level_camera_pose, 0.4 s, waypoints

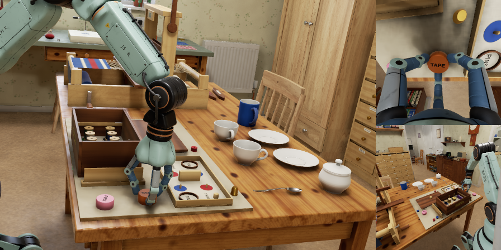R -39 492 933, -8 100 3, 95 8 -30, 40, tips 0 -29 146, 24 14 146, -24 14 146. Base. Camera 524, 4 31 95, 99 -12 0
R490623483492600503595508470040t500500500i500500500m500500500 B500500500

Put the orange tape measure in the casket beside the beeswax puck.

R488613486492600503595508469025t500511496i486492494m514492494
